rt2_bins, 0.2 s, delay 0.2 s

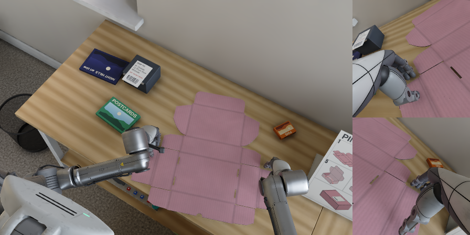R 665 -304 25, -15 6 -99, 94 33 -12, 104, tips 9 -8 134, 25 111 135, 6 115 135, -11 112 131. L 553 121 21, -9 -14 -99, -94 -32 13, 36, tips 14 -26 134, 25 -76 136, 6 -79 136, -12 -78 132. Base. Camera 57 -236 1323, 44 24 -87, 52 -86 3

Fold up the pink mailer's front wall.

0 108 126 128 128 127 115 4 128 128 128 128 128 128 128 127 128 128 128 128 128 129 128 128 128 116 161 128 128 128 128 128 128 128 129 128 128 128 128 128 128 128
